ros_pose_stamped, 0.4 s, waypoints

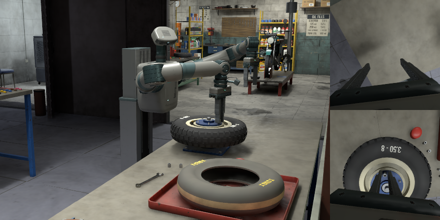R 540 -363 913, 0 0 -100, -29 -96 0, 22. L 554 259 1015, 0 -1 -100, -24 -97 1, 114. Base. Camera 1076 -2225 1354, -40 89 -20, 91 41 0
right_pose: {position: {x: 0.5397, y: -0.3628, z: 0.9127}, orientation: {x: -0.989, y: 0.147, z: 0.002, w: 0.001}}
right_gripper: {position: 0.0221}
left_pose: {position: {x: 0.5536, y: 0.2585, z: 1.0147}, orientation: {x: 0.992, y: -0.123, z: -0.001, w: 0.004}}
left_gripper: {position: 0.1138}
base: {forward: 0.0000, left: 0.0000, turn_left: 0.000}

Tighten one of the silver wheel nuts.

right_pose: {position: {x: 0.5398, y: -0.3633, z: 0.9124}, orientation: {x: -0.991, y: -0.135, z: 0.003, w: 0.001}}
right_gripper: {position: 0.0001}
left_pose: {position: {x: 0.5537, y: 0.2583, z: 1.0146}, orientation: {x: 0.992, y: -0.123, z: -0.001, w: 0.003}}
base: {forward: 0.0000, left: -0.0001, turn_left: 0.000}
